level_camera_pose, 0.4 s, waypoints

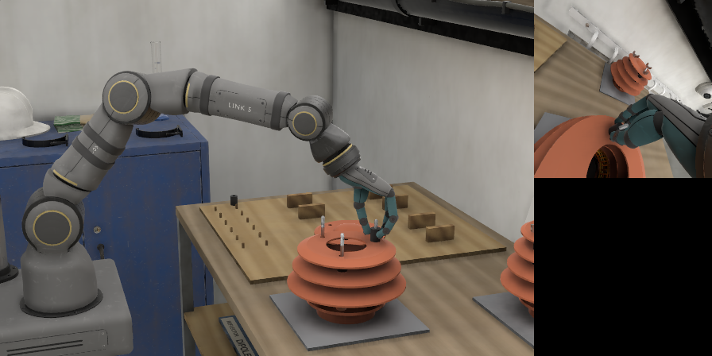R 173 478 1317, 0 100 0, 97 0 -23, 11, tips 13 29 105, 18 55 108, 2 51 107. Base. Camera 628, 0 28 96, 100 1 0
R543620579500600500597500477011t500500500i500500500m500500500 B500500500

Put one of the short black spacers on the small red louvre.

R542610581500600500597500477031t500487499i500509498m501512499
